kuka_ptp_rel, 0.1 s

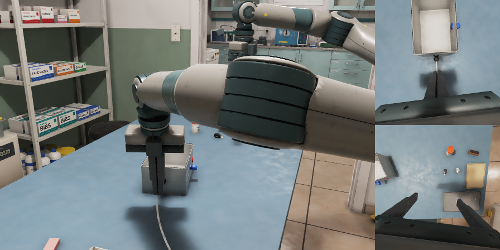R joints 116 21 -103 67 -67 97 -136, 706 -155 215, 0 0 -100, 0 -100 0, 128. L joints 114 48 -120 86 -69 71 -27, 683 349 56, 9 -15 -98, -85 -53 0, 2. Torso joints 534. Camera 227 910 453, 53 -79 -31, -83 -55 1

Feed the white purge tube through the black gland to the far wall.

L: PTP_REL {A1 -0.39, A2 -0.81, A3 0.34, A4 -0.67, A5 0.22, A6 0.08, A7 -0.42}
L: GRIP(0.0)
